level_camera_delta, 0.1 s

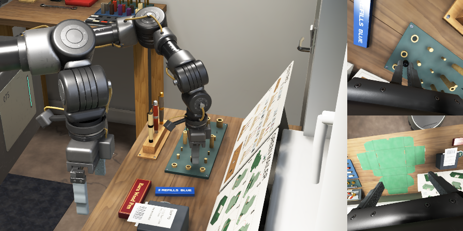R -150 640 836, 0 100 0, 14 0 99, 110. L 72 979 1430, 0 100 -1, -8 1 100, 13. Base. Camera 1022, 0 50 87, 100 -1 0

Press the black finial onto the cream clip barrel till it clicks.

R499500500 L489457507500508500487 B500500500
